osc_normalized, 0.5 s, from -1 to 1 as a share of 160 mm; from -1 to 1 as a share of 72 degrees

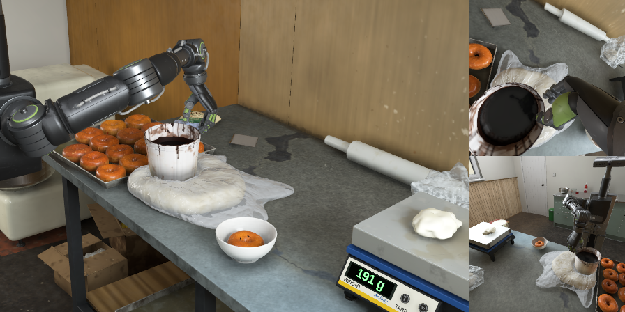R 579 -39 213, -38 26 -89, 75 -47 -46, 33, tips 16 26 113, 25 75 114, 7 74 114, -11 75 111, -28 76 99. Camera -431 -1456 859, 58 71 -39, 78 -62 3

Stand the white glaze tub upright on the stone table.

[0.004, -0.020, -0.061, 0.011, 0.001, -0.323, 0.21, 0.000, 0.000, 0.000, 0.000, 0.000, 0.000, 0.000, 0.000, 0.000, 0.000, 0.000, 0.000, 0.000, 0.000, 0.000]
